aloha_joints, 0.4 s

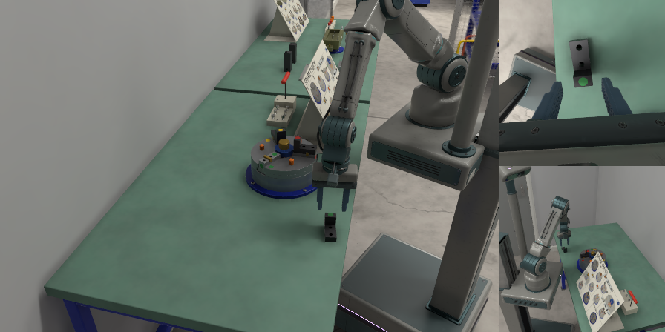R joints -68 44 23 101 -25 40 -17, 109 520 925, 0 0 -100, 85 53 0, 52. Torso joints 595. Base. Camera -357 1366 1679, 56 -62 -55, -76 -65 -4
[-1.180, 0.769, 0.404, 1.766, -0.443, 0.701, -0.300, 0.47, 0.595, 0.000, 0.000, 0.000]

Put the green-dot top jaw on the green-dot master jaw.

[-1.207, 0.831, 0.396, 1.722, -0.469, 0.684, -0.313, 0.47, 0.595, 0.000, 0.000, 0.000]
